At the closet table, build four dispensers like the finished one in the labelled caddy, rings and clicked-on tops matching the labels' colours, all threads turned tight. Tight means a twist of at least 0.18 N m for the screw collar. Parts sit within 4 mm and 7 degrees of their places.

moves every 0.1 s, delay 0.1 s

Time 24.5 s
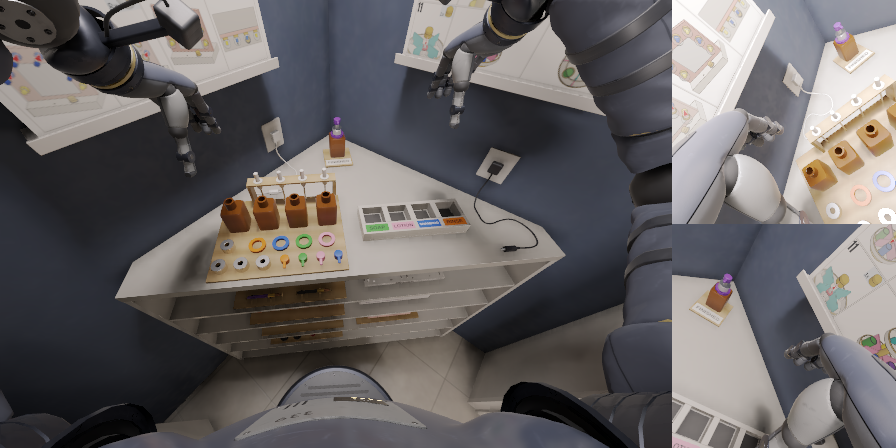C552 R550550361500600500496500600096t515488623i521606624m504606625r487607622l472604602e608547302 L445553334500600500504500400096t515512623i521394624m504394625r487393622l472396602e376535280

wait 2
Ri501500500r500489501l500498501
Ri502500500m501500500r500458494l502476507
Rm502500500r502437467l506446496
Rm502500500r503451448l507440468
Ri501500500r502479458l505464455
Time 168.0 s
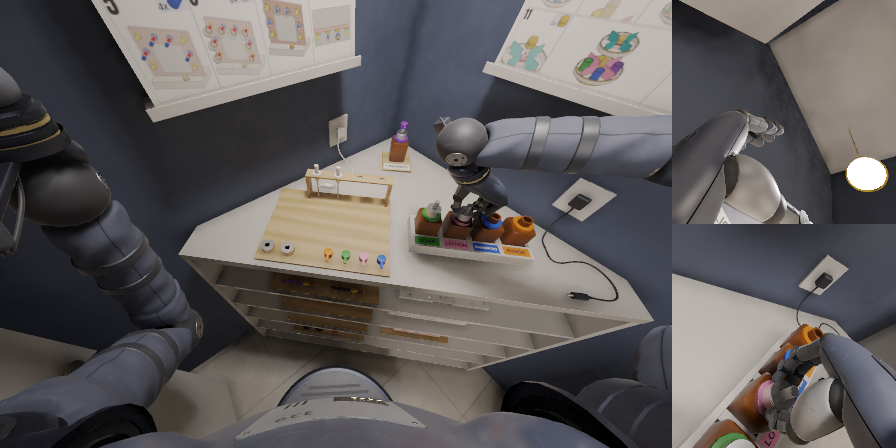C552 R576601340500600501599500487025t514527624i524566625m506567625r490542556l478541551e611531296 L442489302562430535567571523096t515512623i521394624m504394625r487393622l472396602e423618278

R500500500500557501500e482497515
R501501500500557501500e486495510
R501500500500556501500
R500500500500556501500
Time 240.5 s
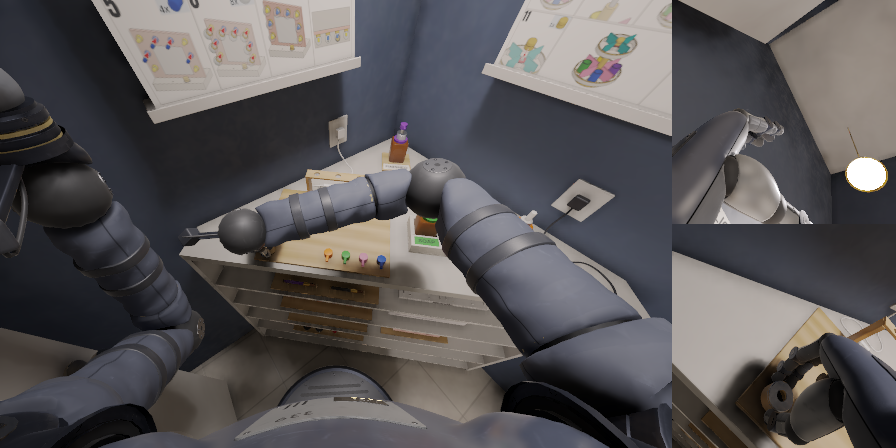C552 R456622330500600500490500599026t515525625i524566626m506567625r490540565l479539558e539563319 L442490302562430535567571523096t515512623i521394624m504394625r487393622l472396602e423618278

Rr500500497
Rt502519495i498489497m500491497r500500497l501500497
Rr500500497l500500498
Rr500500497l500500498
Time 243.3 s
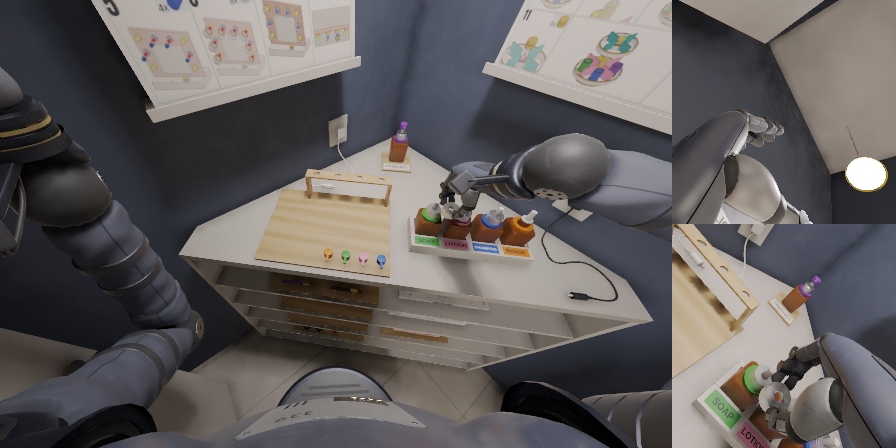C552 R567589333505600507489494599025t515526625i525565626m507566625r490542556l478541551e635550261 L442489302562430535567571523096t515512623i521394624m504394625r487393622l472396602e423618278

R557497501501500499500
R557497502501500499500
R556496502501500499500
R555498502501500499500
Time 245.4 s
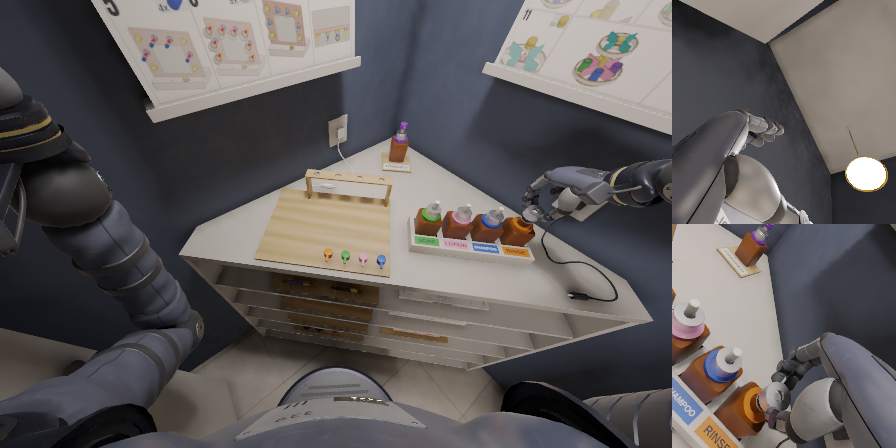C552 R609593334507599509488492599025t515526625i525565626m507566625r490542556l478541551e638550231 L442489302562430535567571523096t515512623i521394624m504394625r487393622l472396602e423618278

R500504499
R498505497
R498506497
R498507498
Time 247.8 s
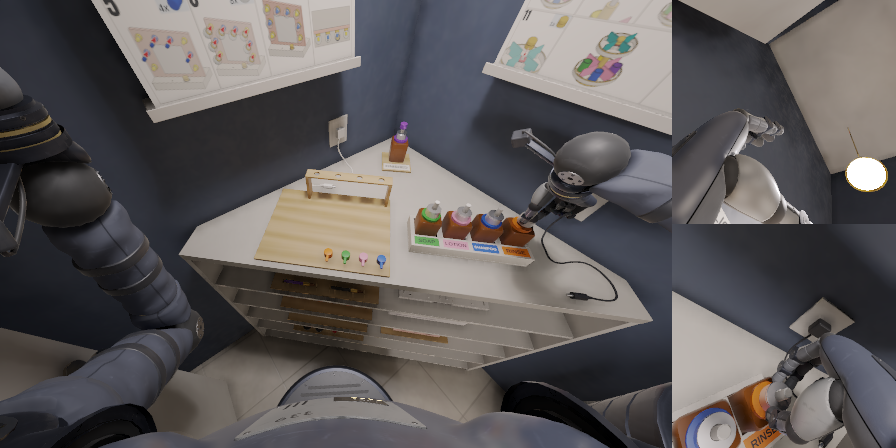C552 R610598335498600501596502528024t515527624i524566626m506566625r490543556l478541551e634552262 L442489302562430535567571523096t515512623i521394624m504394625r487393622l472396602e423618278

R498500500499542499500e486486537 Le500500500
R499501500499532500500e488476525
R500501500499527500500e490474519
R500500500499527500500e489477518
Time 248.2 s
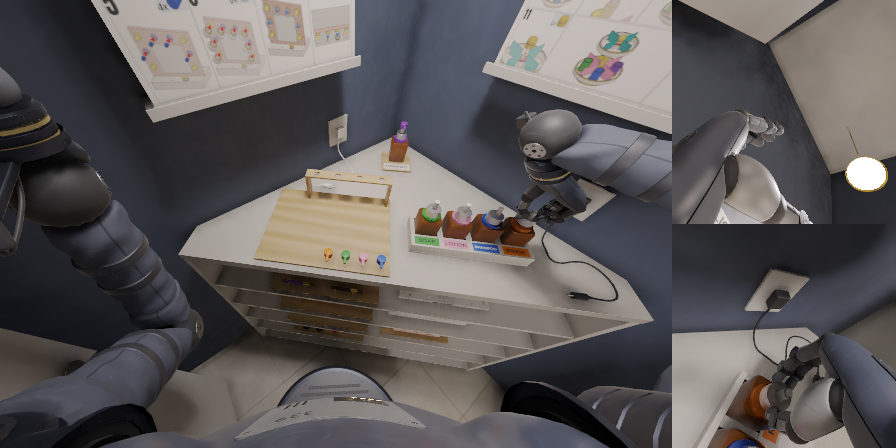C552 R610598335499600500597501476024t515527624i524566626m506566625r490543556l478541551e630544274 L442489302562430535567571523096t515512623i521394624m504394625r487393622l472396602e422618278

R500501500499536500500e486477521
R500501500500547500500t502518495i499489497m500492497e484479522
R499501500500535500500t501508498i499495499m500497499
R499501500500510500500t500499500i500501500m500501500
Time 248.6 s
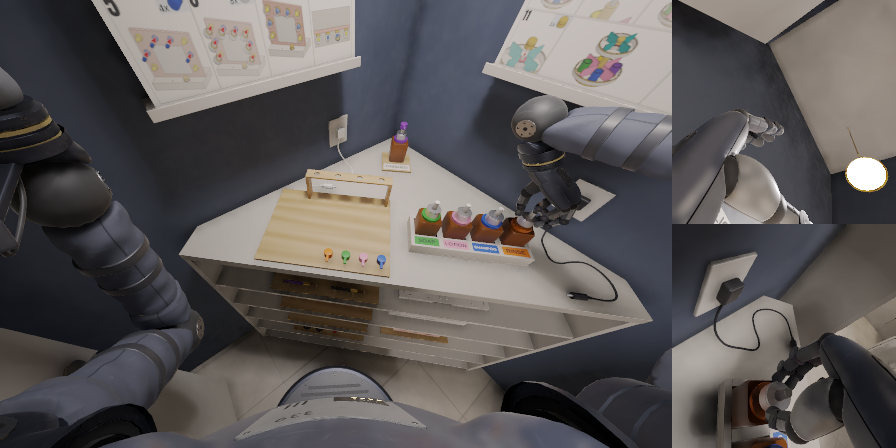C552 R610599334500600500571500429025t515527624i524566626m506567625r490543556l478541551e624537282 L442489302562430535567571523096t515512623i521394624m504394625r487393622l472396602e423618278

R500501500500481501500t500498500i499502500m500502500
R500502500500458501500t500497500i500503500m500503500e510497482
R499502499500447500500t500496500i500503500m500504500
R499501499501444500500t500495500i500505500m500505500r500498503l500499501
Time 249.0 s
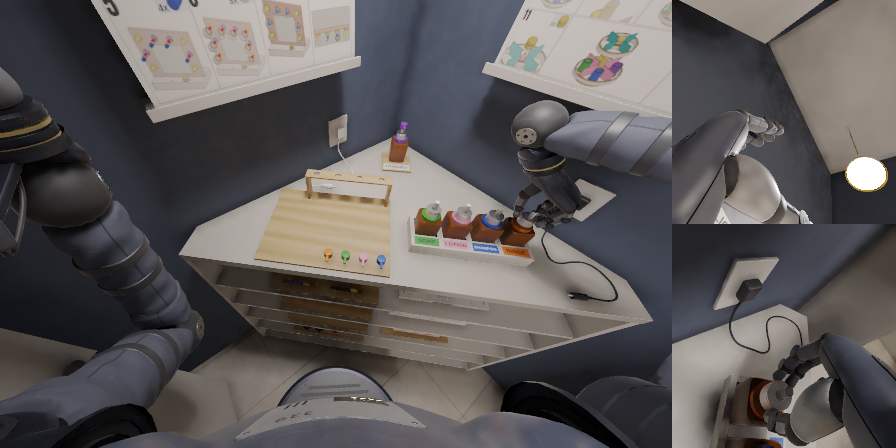C552 R609599334499600500596501471032t515523624i524570626m506570625r490543556l478541551e628536276 L442489302562430535567571523096t515512623i521394624m504394625r487393622l472396602e423618278

R500500500501444500500t500497500m500503500r500497504l501498505
R500500500501444500500i500502499r500498507l500499504
R500501499501444500500
R500501499501445500500r500500504l500500502
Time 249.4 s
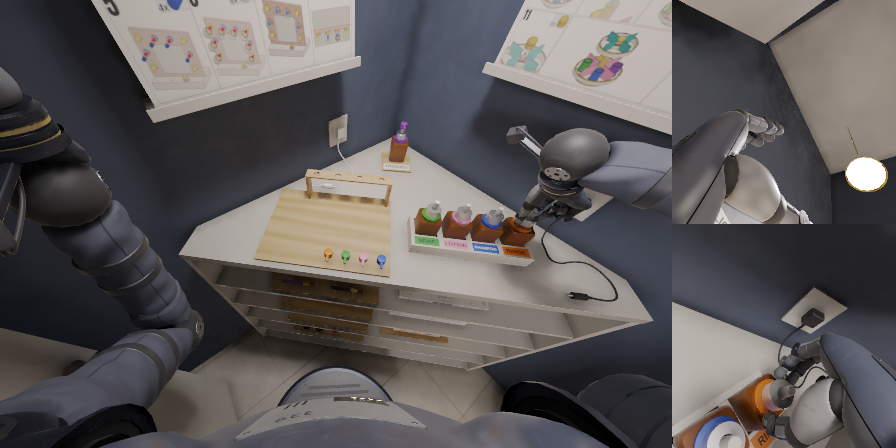C552 R609600334499600500586501551038t515520624i524574625m506573626r490540563l478540555e636546256 L442489302562430535567571523096t515512623i521394624m504394625r487393622l472396602e423618278

R500501499501447500500
R501500500501448500500t500501500m501499500r500500502l501499504
R501501500501450500500t500505500i500496500m501495500
R502501500501454500500m500495500
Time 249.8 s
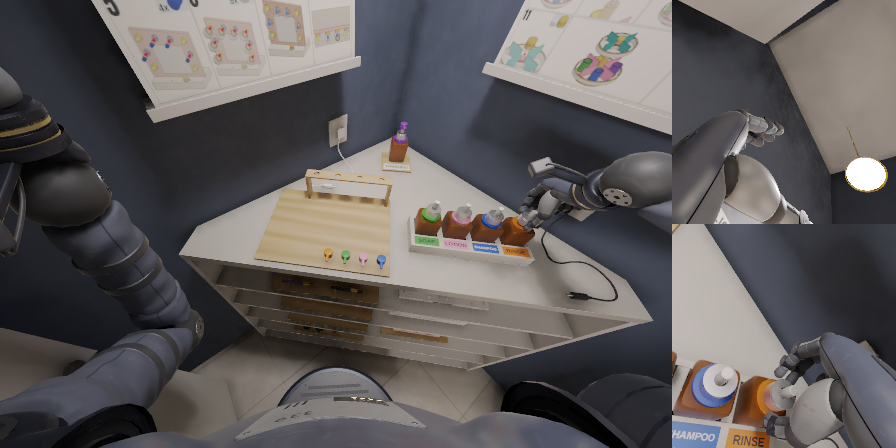C552 R609600334500600499526501597036t515522624i524573625m507572626r490540566l479539559e638556238 L442489302562430535567571523096t515512623i521394624m504394625r487393622l472396602e423618278

R501500500501460501500t500504500i500496500m500494500
R501499501501478501500t500504500i500496500m500494499
R501500500500500500500t500499500i500496500m500500499
R500501499499522500500i500496501
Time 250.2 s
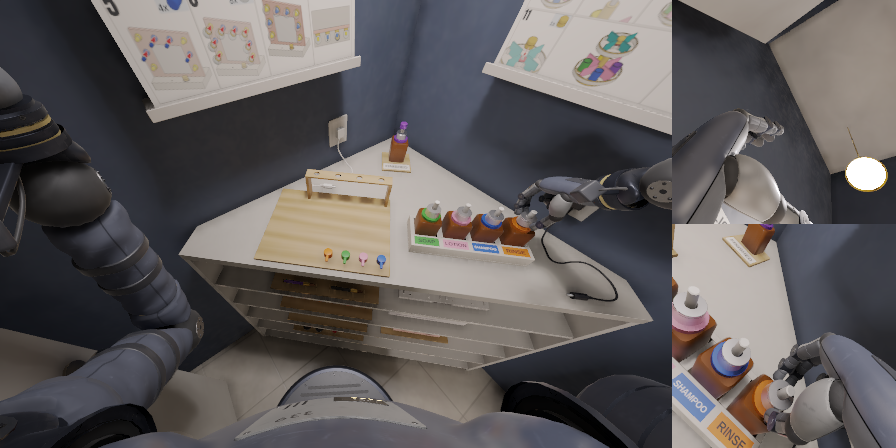C552 R610600334499600500494500600028t515524625i524568625m506567625r490540566l479539560e637558234 L442489302562430535567571523096t515512623i521394624m504394625r487393622l472396602e422618278

R499500500499537500500t500503499i500501500m500498499
R499500500500546500500t501511498i499497499m500494499r500500499l500500499
R499500501500550500500t501518496i499494498m500490498r500500497l501500497
R499500501500552500500t502520495i499492498m499488496
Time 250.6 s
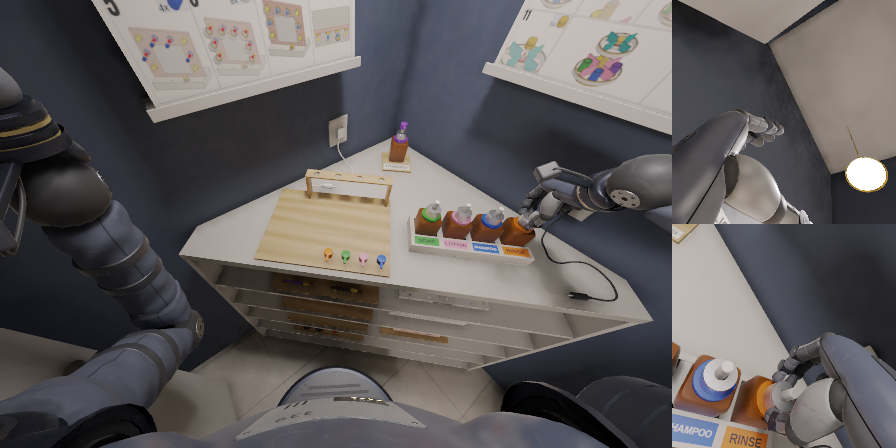C552 R610600334499600500553501585026t515526624i524566625m507568626r490540565l479539558e638553243 L442489302562430535567571523096t515512623i521394624m504394625r487393622l472396602e423618278

R500500501499555500500m499487496r500500497l501501497
R500500500499557500500t502519495i499492498m499486495r500500497l501500497e487475557
R499500500499557500500l500500498
R500500500499557500500r500500497l500500498
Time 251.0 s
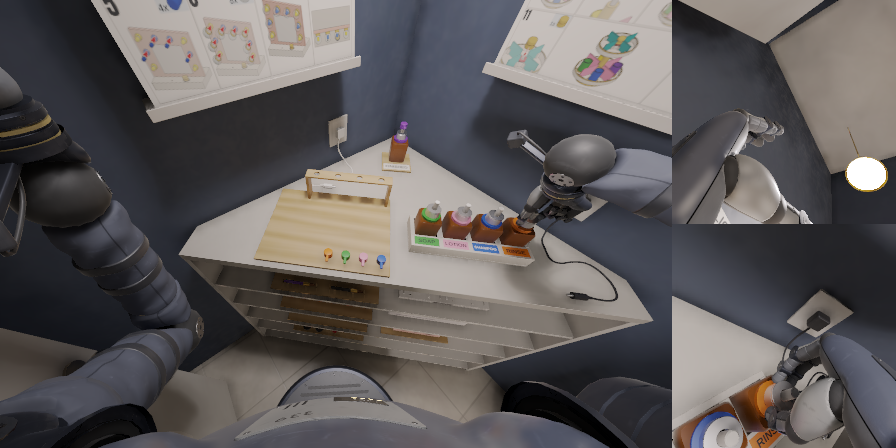C552 R610600334499600501598501520025t515526624i524565625m506567626r490540561l479539555e633544265 L442489302562430535567571523096t515512623i521394624m504394625r487393622l472396602e423618278

R500501500498557500500
R499501500498557500500t501520494r500501497l500501498e479487539
R499501500499557500500e481487531
R499500500499545500500t500511498i499496499m500493498r500500499
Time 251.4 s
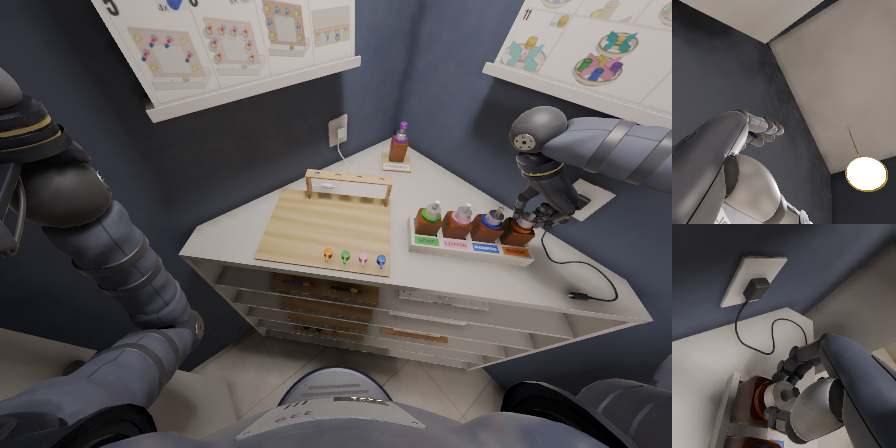C552 R610600335499600500580501440025t515527624i524565625m506567626r490541558l479540553e625539281 L442489302562430535567571523096t515512623i521394624m504394625r487393622l472396602e423618278

Rt500501500i500499500m500499500r500499501l500499501
R500501500500493500500t500499500i500501500m500501500e501496497
R500501499501466500500t500498500i500503500m500502500r500500501
R500500499501449500500t500497500i500504500m500504500
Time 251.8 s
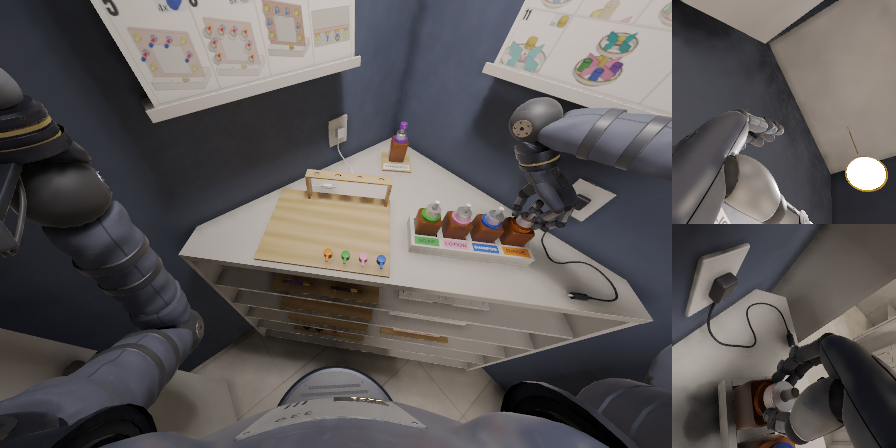C552 R610600335499600500582500442029t516524625i524567625m506569626r490540559l478539553e625537281 L442489302562430535567571523096t515512623i521394624m504394625r487393622l472396602e423618278

R500499499501444500500t500495500i500505500m500505500r500500502l501500502
R500499500501443500500t499496500i500505500r500500503l500500503
R500500499500443500500t499498500m500501499r500500504l500500503
R500500499500444500500r500501503l500500503
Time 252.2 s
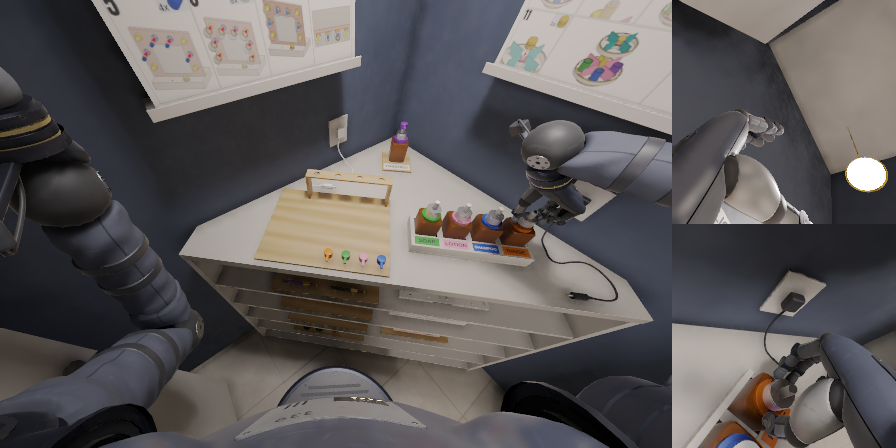C552 R610600334499600500597501522039t515520625i524573625m506574626r491540562l478539556e633542265 L442489302562430535567571523096t515512623i521394624m504394625r487393622l472396602e423618278

R500500499501444500500i499500500r499501503
R500500499501444500500r500500502l500500502
R500500500501446500500r500500502
R501500500501449500500t500506500i500496500m500496500
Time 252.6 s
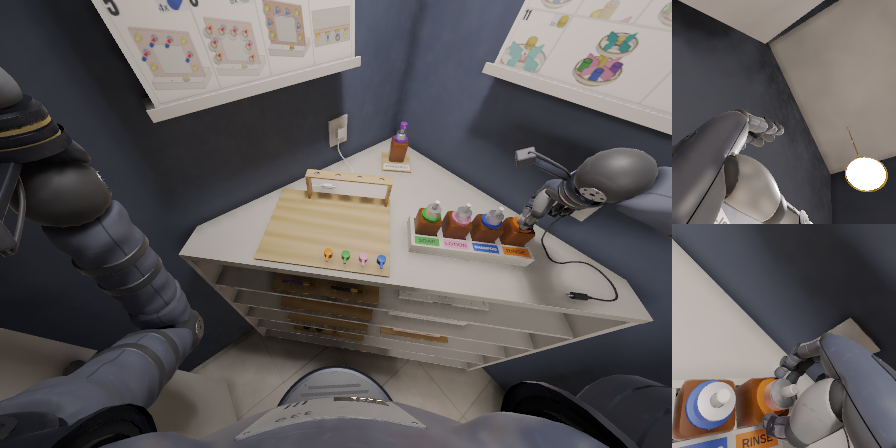C552 R609600334500600499551501586039t515520625i523573625m506573625r490540565l478539559e638553243 L442489302562430535567571523096t515512623i521394624m504394625r487393622l472396602e423618278

R501499500501452501500l501500501
R501499500501455501500t500506500i500495500m500496500
R501499501501468501500t500505500i500495500m500495500
R501500501501486501500t500500499i500495500m500501500
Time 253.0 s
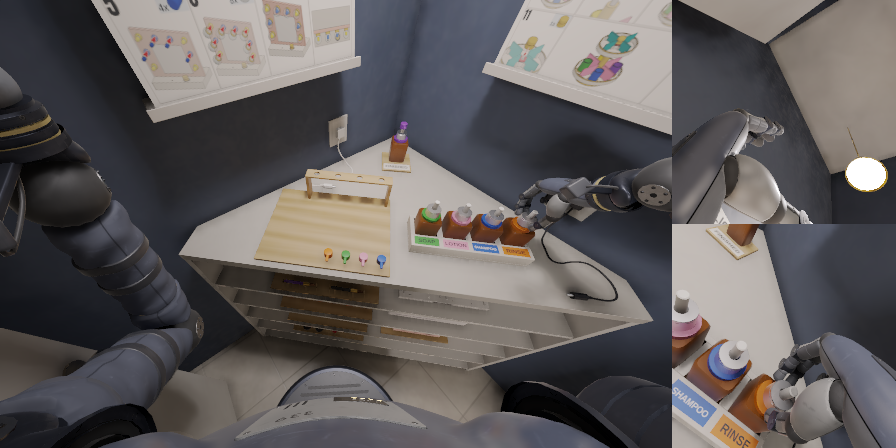C552 R610600334499600500491500600028t515525625i524568625m506569625r490541566l479539560e637557234 L442489302562430535567571523096t515512623i521394624m504394625r487393622l472396602e423618278

Rt500503499i500499500m500499500
R500500500500500500500t500511497i500498499m500496498r500500499l500500499
Rt500517496i499495498m500493498r500500497l500500497
R500500500500502500500t500514497m500494498
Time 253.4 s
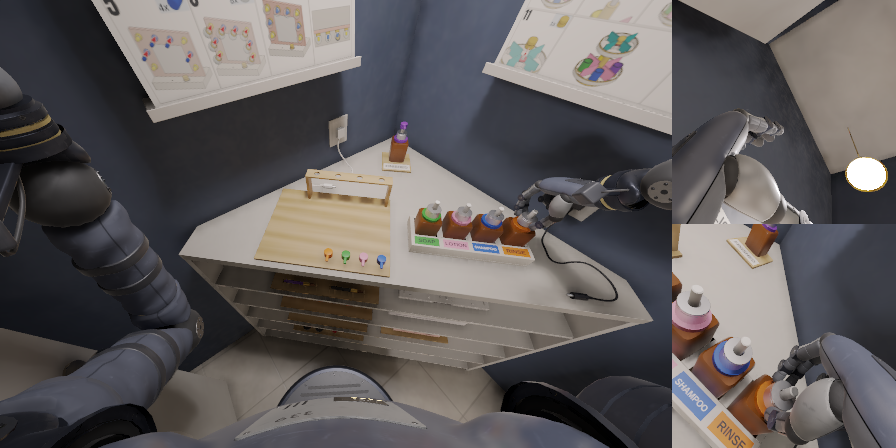C552 R610600334499600500488499599026t516527624i524567625m506569625r490541565l479539558e638557234 L442489302562430535567571523096t515512623i521394624m504394625r487393622l472396602e423618278

R500500500500504500500t500514497i499494499m500493498r500500497l501500497
R500500500499517500500r500500497
R500500500499533500500t500515496l501501498
R499501500499543500500t501515496i499494498m500492497r500500497l500500498
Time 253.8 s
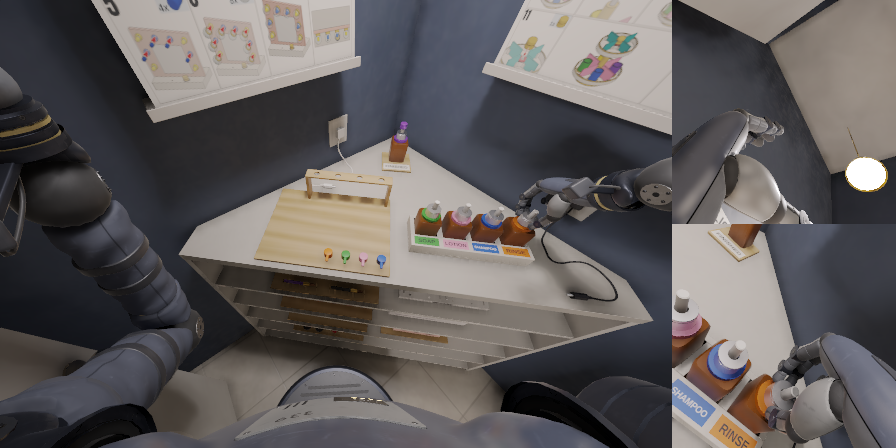C552 R610600334499600500514500599025t515527624i524567625m506569625r490540561l479539555e638556236 L442489302562430535567571523096t515512623i521394624m504394625r487393622l472396602e423618278

R499501500500548500500t502516496i499493498l500500498
R500500501500551500500t502518495i499492498m499490497r500500497l500500498
R500500501499554500500t502520494l500501498
R500501500499556500500r499501498e489476556
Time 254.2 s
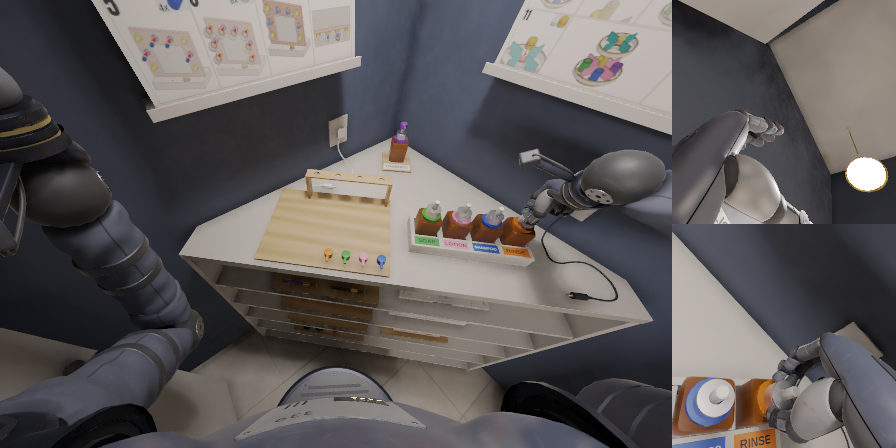C552 R610600335499600500577501564025t515528624i524566625m506569625r491540558l479540552e637550251 L442489302562430535567571523096t515512623i521394624m504394625r487393622l472396602e423618278

R500501500499557500500m500489496l500501499
R500500500499557500500t502519494l500501499e481479553
R499501500499557500500r500501499
R500501500499557500500e481489538
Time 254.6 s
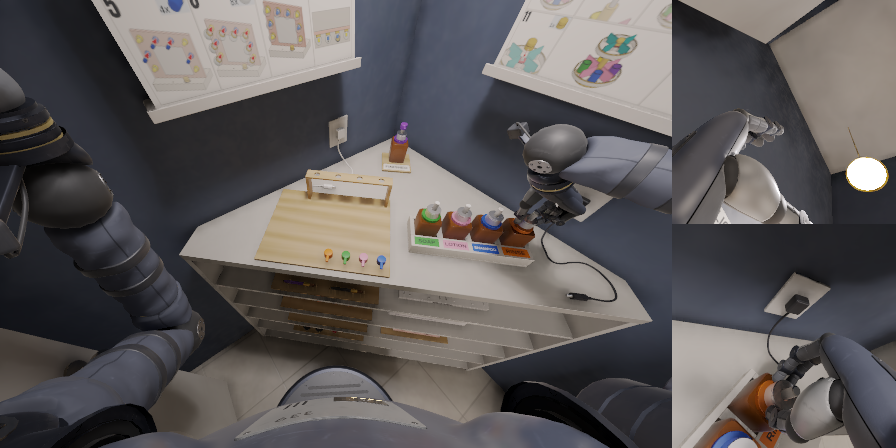C552 R610601335499600501599501486025t515528624i524566625m506569625r490541557l478541551e630542273 L442490302562430535567571523096t515512623i521394624m504394625r487393622l472396602e423618278

R500501500499557500500e481488532
R500500500499552500500t502514496i499494498m500492497r500501500
R500500500500531500500t500505499i500498499m500497499
R500501500500505501500t500499500i500501500m500501500r500499500e499497501
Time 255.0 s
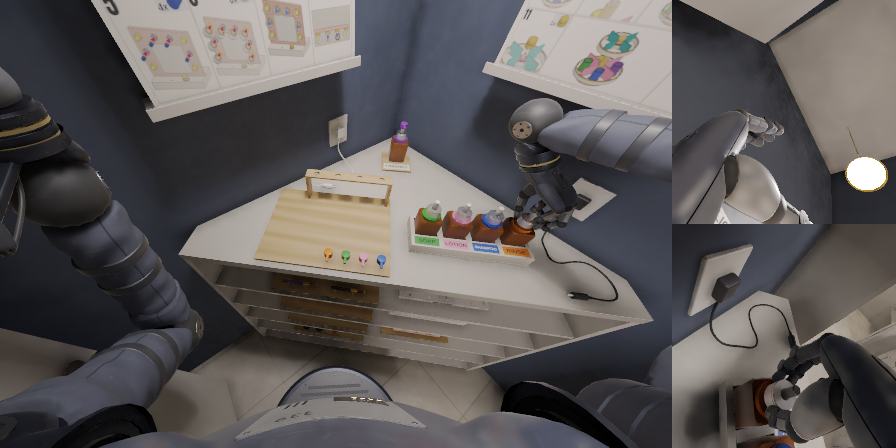C552 R610600335500600500568500426026t515527624i524567625m506569625r490542556l478541551e624539283 L442489302562430535567571523096t515512623i521394624m504394625r487393622l472396602e423618278

R500500499500476501500t500498500i500502500m500502500r500499500
R500500499501454500500t500497500i500503500m500503500
R500500499501445500500t499496500i500504500m500504500
R500500499501444500500t499495500i500504500m500502500r500499504l500500503
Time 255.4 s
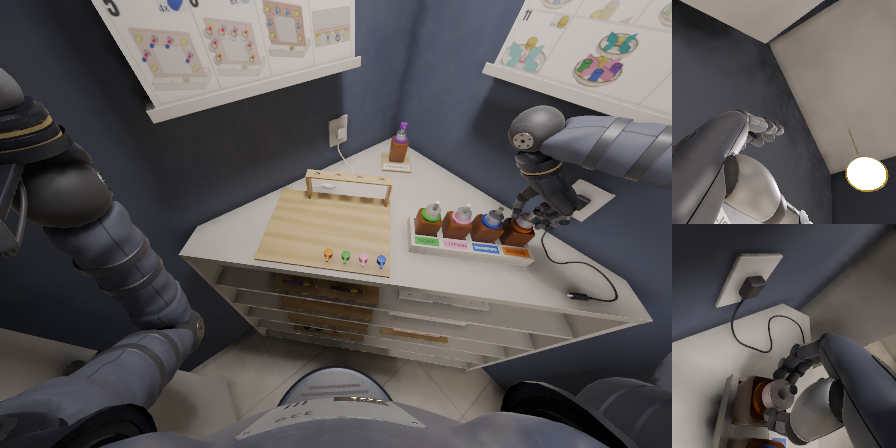C552 R610601335499600500596501472033t515524624i524570625m506573625r490541556l478541551e628539276 L442489302562430535567571523096t515512623i521394624m504394625r487393622l472396602e423618278

R500500500501444500500t500496500l500499503
R500500499501443500500t500498500r500501505l500498506
R500500499500443500500r500500505
R500499499501444500500l501499504
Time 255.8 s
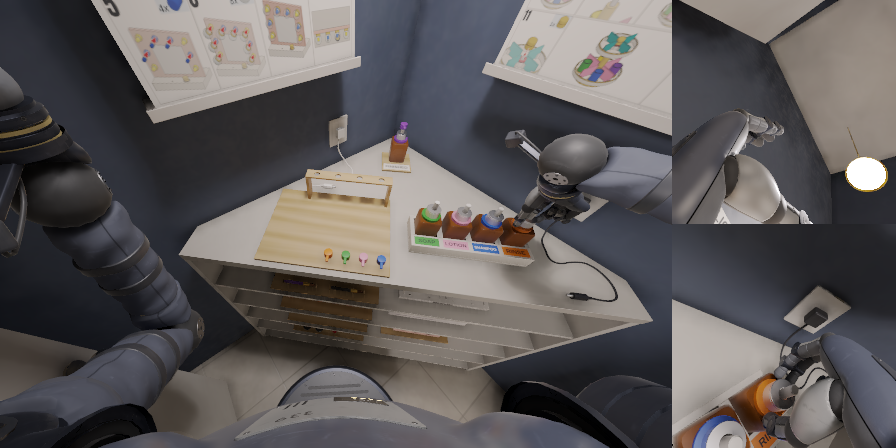C552 R610601334499600499585501553038t515520624i524573625m506574625r490541563l478539557e636547255 L442489302562430535567571523096t515512623i521394624m504394625r487393622l472396602e423618278

R500499500501446500500r500499503
R500500500501448500500t500503500i499498500m500498500r500500502l501500502
R501500500501451500500t500505500i499496500m500495500l500500501
R501500500501454501500t500505500i500496500
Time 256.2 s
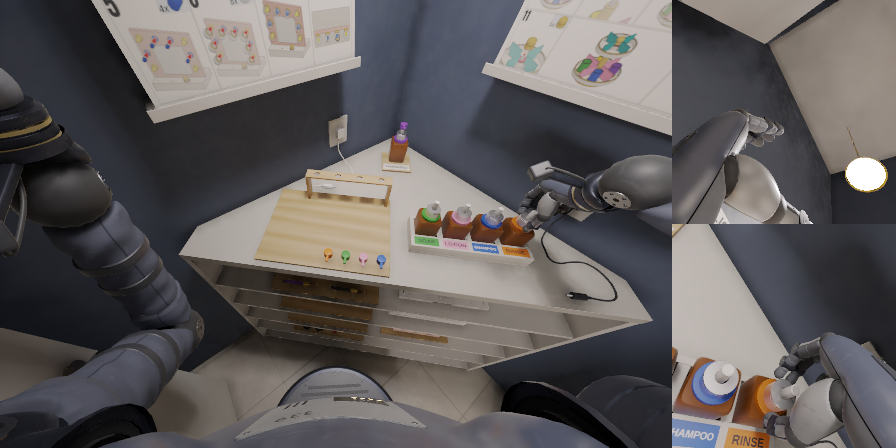C552 R610601334500600500524500597034t515523624i524571625m506571625r490540566l479539560e638556237 L442489302562430535567571523096t515512623i521394624m504394625r487393622l472396602e423618278

R501500500501462501500t500505500i500496500m500495500
R501500501t500504500i500496500m500498500
R501499501500502501500t500499500i500496500m500501500
R500500500499524500500t500502499i500501500m500499499e500501505
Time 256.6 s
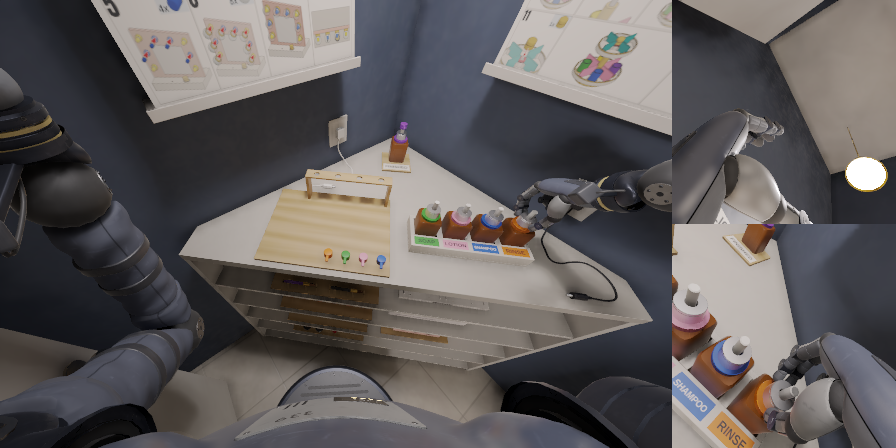C552 R610601334499600500494500600029t515524625i524567625m506569626r490540566l479539560e638556234 L442489302562430535567571523096t515512623i521394624m504394625r487393622l472396602e423618278

R499500500499539500500t500510497i499498499m500495498r500500499l500500499
R499500500500546500500t501517496i499494499m500492498r500500497l501500497
R499500501500550500500t502521495i499490498m499489497
R500500501500553500500t503519495r500500497l501501497
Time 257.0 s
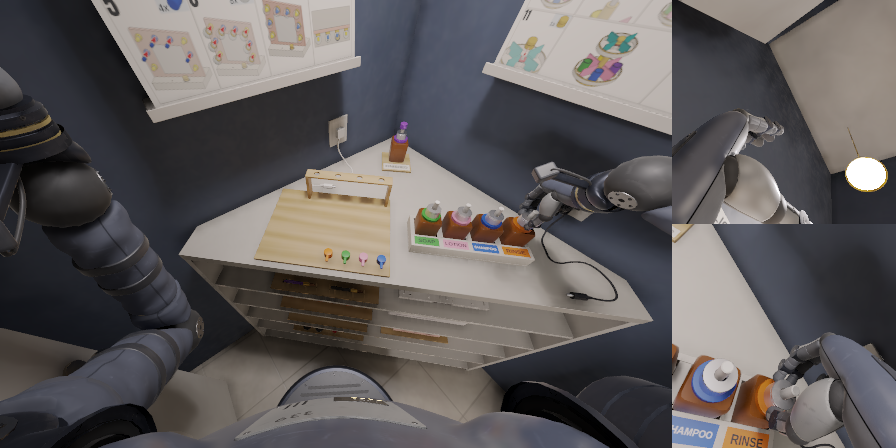C552 R610601334499600500555501584026t515528624i524567625m506569625r490540563l479539557e638553243 L442489302562430535567571523096t515512623i521394624m504394625r487393622l472396602e423618278

R500500501499555500500r500500497l501500497
R500500501499556500500l500500498e486475558
R500500500499557500500r500500497l500500498
R500500500498558500500
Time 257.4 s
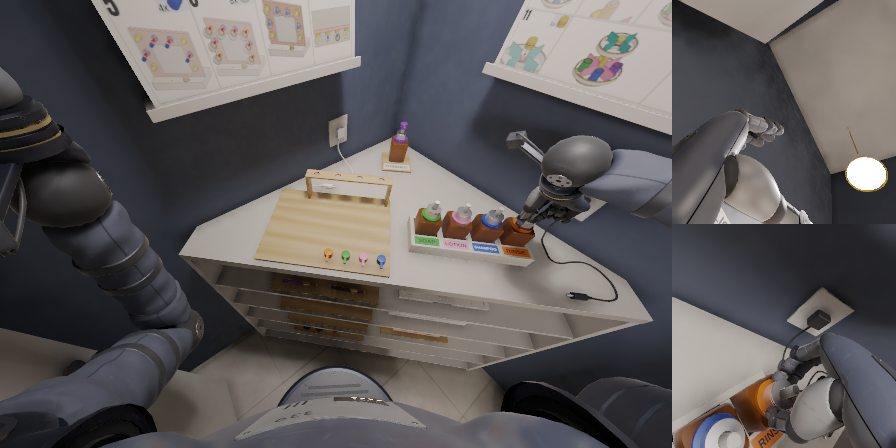C552 R610601335499600501598501518025t515527624i524567625m506568625r491540560l479539554e633543265 L442489302562430535567571523096t515512623i521394624m504394625r487393622l472396602e423618278

R499500500498557500500r499501497l500501498
R499500500498557500500e480488537
R500500500499557500500e481489531
R500500500500543500500t501510498i499495499m500495499
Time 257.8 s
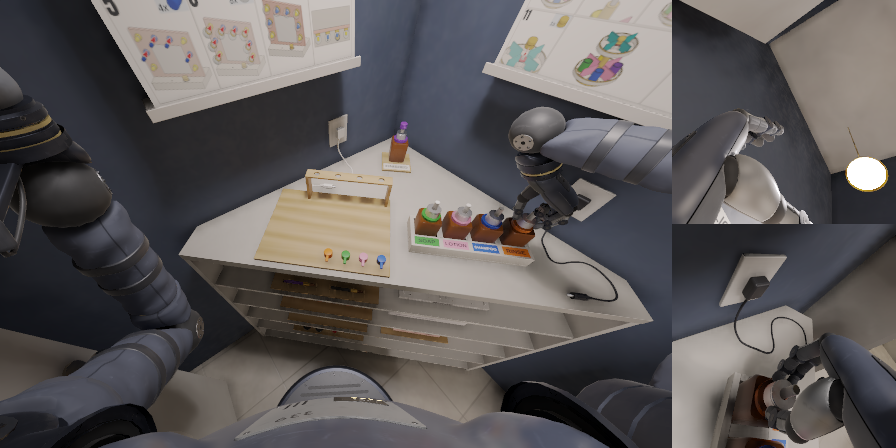C552 R610601335499600500579501438025t515527624i524567625m506568625r490541558l479540552e625539281 L442489302562430535567571523096t515512623i521394624m504394625r487393622l472396602e423618278

Rt499500500i500499500m500499500r500500501l500499501
R500500499500490500500t500498500i500501500m500501500
R500500499500464500500t500498500i500503500m500503500e508496486
R500500499500448500500t500497500i500504500m500504500
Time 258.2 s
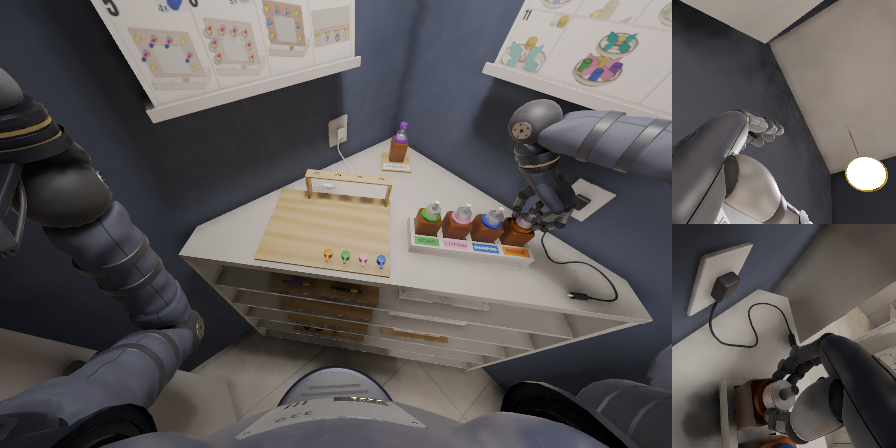C552 R610601335499600500583501444030t515525625i524569626m506570626r490541558l478539553e625538280 L442489302562430535567571523096t515512623i521394624m504394625r487393622l472396602e423618278

R499499499501443500500t500496500i500505500m500505500r500500502l501500501
R500500499501443500500i500503500m500502500r500498503l501500503
R500500499500444500500r500498503l500500503
R500500500500444500500r500499503l500500503
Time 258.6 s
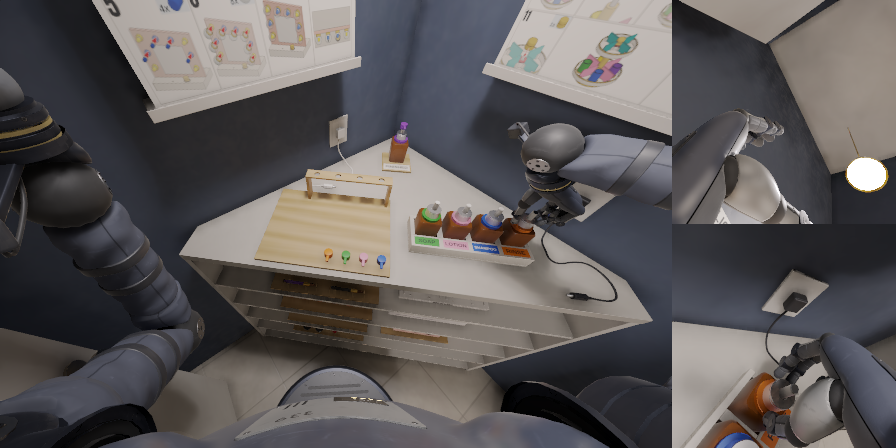C552 R610601335499600500597501524037t515521625i524573626m506574626r490539561l479539556e633543264 L442489302562430535567571523096t515512623i521394624m504394625r487393622l472396602e423618278

R500500500501443500500m501500500l500500503
R500500499501444500500r500500502
R500500499501447500500r500500502
R501500500501450501500t500506500i500494500m500494500r500501503l501500501
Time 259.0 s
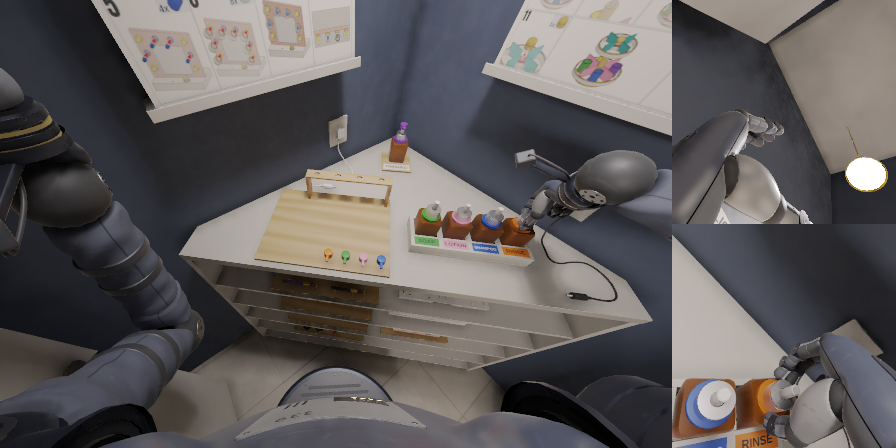C552 R609601335500600500549500587038t515521625i524573626m507574626r490539564l478539559e638553242 L442489302562430535567571523096t515512623i521394624m504394625r487393622l472396602e423618278

R501500500500453501500r500501502
R501499500501456500500t500505500i500494500m500494500
R501499501501469500500t499500500i500494500m500499500
R501499500501486501500t500502499i499498499m500498499
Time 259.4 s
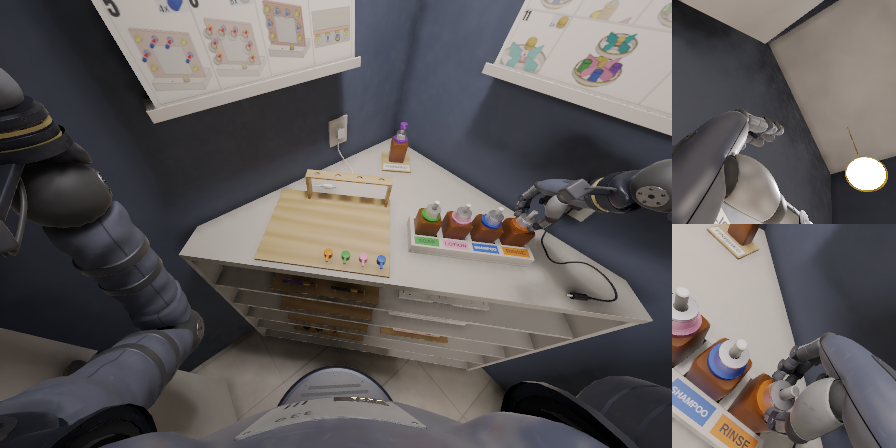C552 R610601334500600500491500600028t515524625i524567626m506568626r490540566l479539559e638557234 L442489302562430535567571523096t515512623i521394624m504394625r487393622l472396602e423618278

R500500500t500511498i499495499m500495498r500500499l500500499
Rt501517496i499494498m500492497r500500497l500500497
Ri499493498
Ri499492498r500500497l501500497
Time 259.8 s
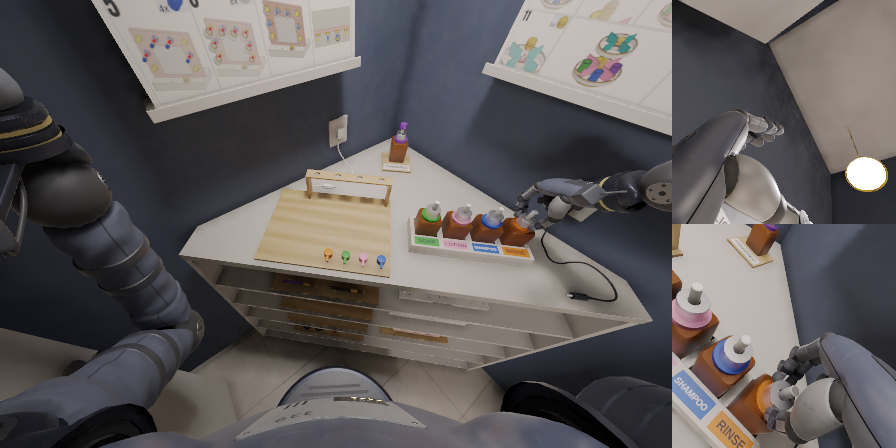C552 R610601334499600500488499599026t516526625i524566626m507567625r490540564l479539557e638557234 L442489302562430535567571523096t515512623i521394624m504394625r487393622l472396602e423618278

R500500500500502500500r500500497
R500500500500505500500r500500497l501501498
R500500500499516500500r500500497l500500498
R500500500499531500500
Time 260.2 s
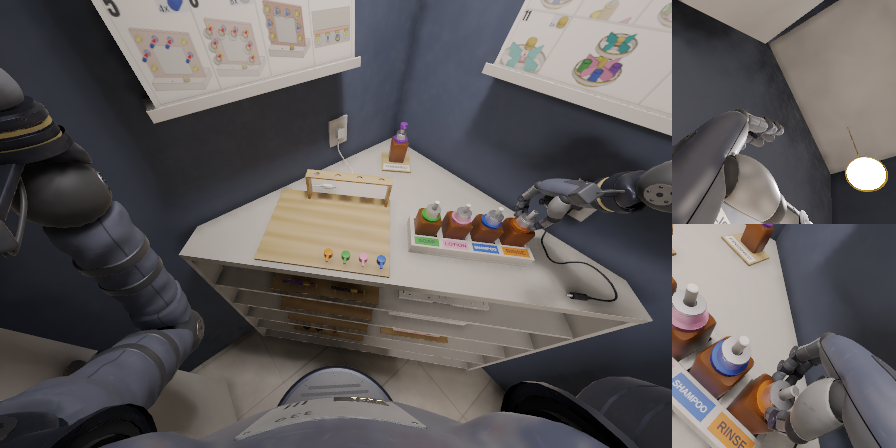C552 R610601335499600500499500600026t515526624i524566626m507567625r490540560l479540554e638556234 L442489302562430535567571523096t515512623i521394624m504394625r487393622l472396602e423618278

R499500500499541500500t501515496r500501497l500500498
R499500500500547500500
R499500500500551500500t502517495m499491497l500501498
R499500501499554500500t503519495i498491498m499490497r500501499
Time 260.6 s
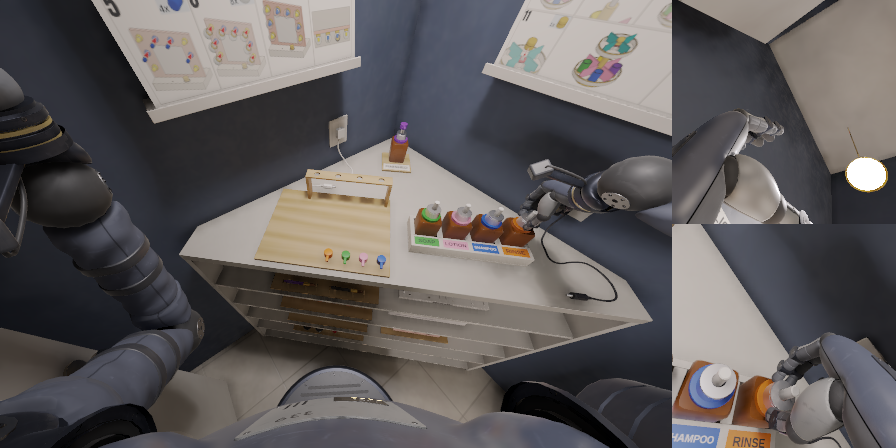C552 R610601334499600500561500579025t514526624i524566626m507568625r490540557l479540552e638552245 L442489302562430535567571523096t515512623i521394624m504394625r487393622l472396602e423618278

R499501501499556500500t503521494i498490497m499489496l500501499e490480556
R500500500499557500500i498489497r499501499l500501499
R500500500498557500500r499501499
R499500500498557500500r499501499l500501500e480487549
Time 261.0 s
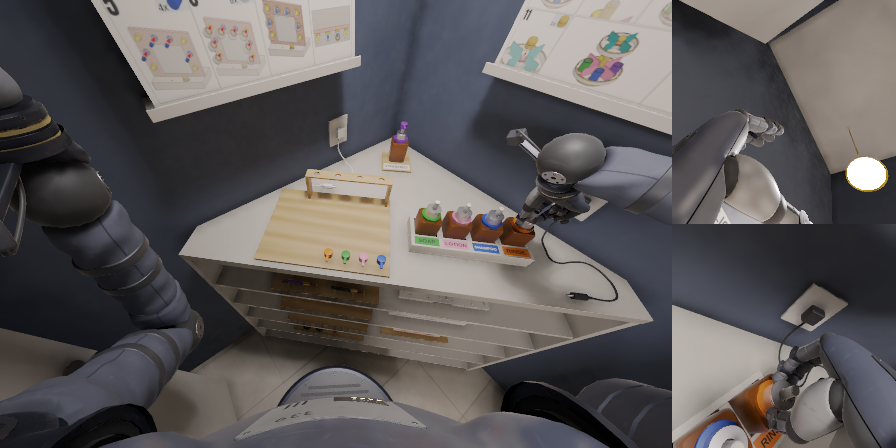C552 R610601335499600501600501509025t514526624i524566626m506567625r490542556l478541551e633544267 L442489302562430535567571523096t515512623i521394624m504394625r487393622l472396602e423618278

R499500500498557500500e480486541
R499501500499557500500e480484534
R499500500499554500500t503517495i499492497m500492497r500501500e483485525
R499500500500534500500t501506499i500497499m500497499
